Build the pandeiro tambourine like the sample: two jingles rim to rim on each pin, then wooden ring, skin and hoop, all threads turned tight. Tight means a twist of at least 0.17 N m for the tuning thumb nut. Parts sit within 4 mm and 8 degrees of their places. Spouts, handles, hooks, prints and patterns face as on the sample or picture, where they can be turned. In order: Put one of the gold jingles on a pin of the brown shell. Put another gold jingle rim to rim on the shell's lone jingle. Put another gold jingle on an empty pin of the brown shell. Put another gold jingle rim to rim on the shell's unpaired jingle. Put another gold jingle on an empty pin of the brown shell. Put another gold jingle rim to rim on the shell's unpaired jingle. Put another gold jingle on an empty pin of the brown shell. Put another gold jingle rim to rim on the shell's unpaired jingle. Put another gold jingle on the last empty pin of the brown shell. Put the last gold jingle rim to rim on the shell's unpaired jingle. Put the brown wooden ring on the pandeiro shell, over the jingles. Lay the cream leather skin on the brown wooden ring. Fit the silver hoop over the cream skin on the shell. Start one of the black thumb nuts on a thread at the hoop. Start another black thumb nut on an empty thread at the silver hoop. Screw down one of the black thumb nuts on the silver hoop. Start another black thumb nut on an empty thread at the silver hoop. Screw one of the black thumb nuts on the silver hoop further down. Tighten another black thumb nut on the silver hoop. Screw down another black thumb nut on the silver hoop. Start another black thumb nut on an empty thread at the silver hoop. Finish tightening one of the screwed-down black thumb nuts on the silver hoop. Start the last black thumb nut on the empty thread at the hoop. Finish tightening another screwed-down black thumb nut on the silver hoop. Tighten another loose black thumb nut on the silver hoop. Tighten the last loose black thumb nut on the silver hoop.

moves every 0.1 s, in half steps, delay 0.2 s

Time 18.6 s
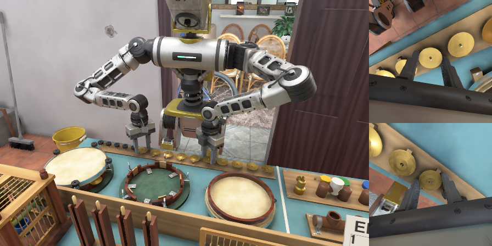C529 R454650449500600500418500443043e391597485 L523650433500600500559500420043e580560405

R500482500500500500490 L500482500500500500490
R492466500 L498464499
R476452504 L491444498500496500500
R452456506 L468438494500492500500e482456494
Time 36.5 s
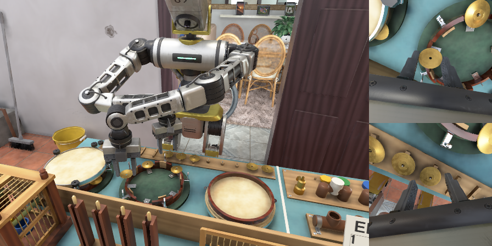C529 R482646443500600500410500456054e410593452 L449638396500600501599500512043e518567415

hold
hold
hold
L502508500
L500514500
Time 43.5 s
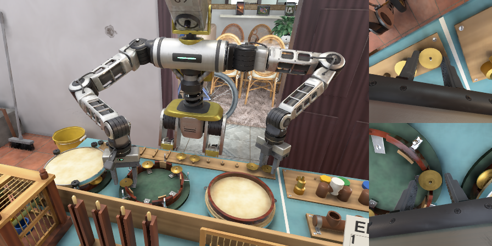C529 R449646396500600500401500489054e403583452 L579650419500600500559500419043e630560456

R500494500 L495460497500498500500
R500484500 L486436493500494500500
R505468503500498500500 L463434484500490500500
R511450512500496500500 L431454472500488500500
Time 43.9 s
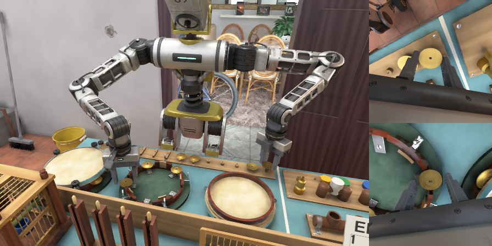C529 R449645396500600500401500489054e403583452 L578644419500600500560500420043e631560459

R530450528500492500500e496492499 L406478462502486500500
R553468549500488500500 L397492458502486500500
R570488565500486500500 L395498458500486500500
R575496570500486500500 L395500458498484500500
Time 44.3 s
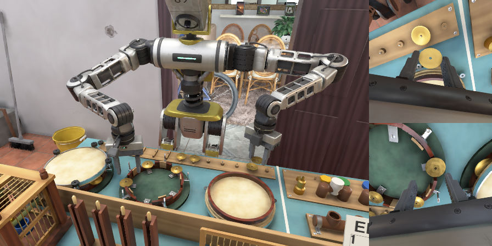C529 R453636400500600500401500485054e402581452 L563635413500600501567500426043e626559446

R575500570500486500500 L395502458498484500500e412496403
R575500570502486500500 L396500456500486502500e407496416
R576500572502486500500 L396500456500486502500e406498429
R575500570500486500500 L395500458498486500500
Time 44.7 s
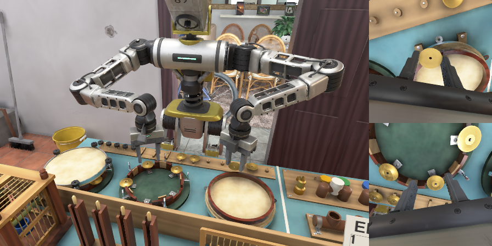C529 R469635415500600499403500475054e405583450 L540635404501600500575499434043e609558422

R575502570500486500500 L395500458498486500500
R575502570502486500500 L397500458500486500500
R569516563502486500500 L397500458500486500500
R556542550500486500500 L397500458499486502500
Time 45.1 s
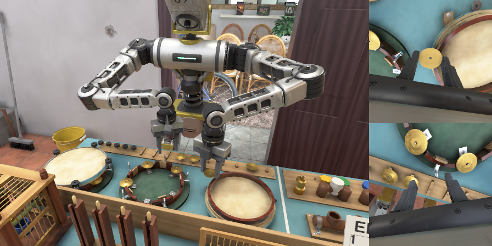C529 R485635430500600500406500465054e413587446 L518635394501600500582500443043e588559408

R535554534500488500500 L408506463499486502500
R516546516 L431516472498490500500
R505528503500498498500 L458522482498494500500
R500512500 L484522492
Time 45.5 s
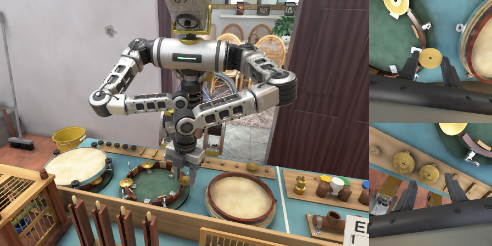C529 R495643439500600500410500456054e423592443 L498636386500600501587500451043e567562403

L497516497
L502508500
hold
hold
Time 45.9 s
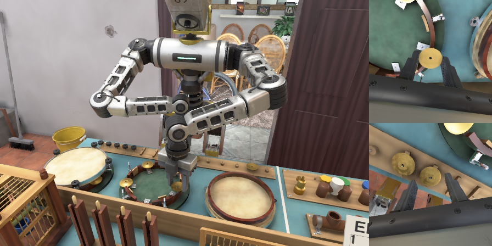C529 R496646439500600500410500456054e423594444 L494640385500600500588500453043e561565402

hold
L502506500
L500514500
L500518500
L500516500
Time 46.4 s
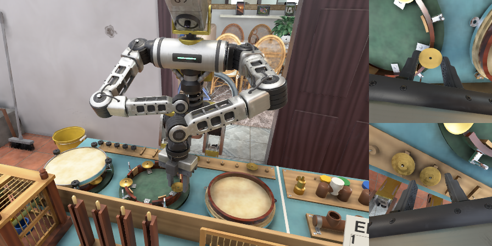C529 R496646439500600500410500456054e423594444 L494641385500600500588500453043e561565403

L500516500
L500516500500498500500
L500514500
R500502500 L500512500500500500500
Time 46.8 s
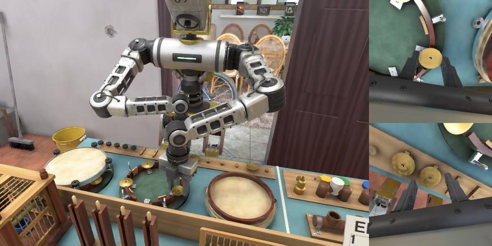C529 R496646439500600500410500456054e423594444 L494645385500600500588500453043e560567403

R500510500 L500508500
R500520500 L500504500500500500511
R500522500 L500500500
R500518500e502512508
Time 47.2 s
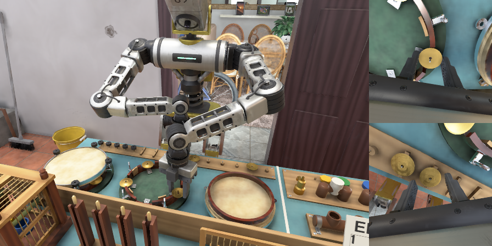C529 R496647439500600499410500456054e423594444 L494647385500600500588500453044e560568403

R502510500e501510506
R500504500500500500460 L500498500
R500500500500498500460 L500488500
R500498500500500500460 L502474500
